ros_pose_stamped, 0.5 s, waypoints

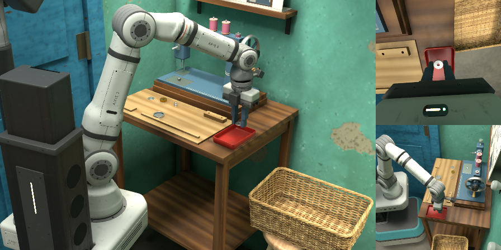R 426 -315 53, 2 0 -100, -30 -95 -1, 24. Base. Camera -974 -716 793, 82 34 -46, 39 -92 1
pose: {position: {x: 0.4263, y: -0.3150, z: 0.0526}, orientation: {x: -0.988, y: 0.154, z: -0.010, w: 0.004}}
gripper: {position: 0.0245}
base: {forward: 0.0000, left: 0.0000, turn_left: 0.000}

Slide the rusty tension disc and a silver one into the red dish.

pose: {position: {x: 0.4232, y: -0.3197, z: 0.0524}, orientation: {x: -0.988, y: 0.151, z: -0.003, w: 0.001}}
gripper: {position: 0.0185}
base: {forward: 0.0001, left: 0.0000, turn_left: 0.000}
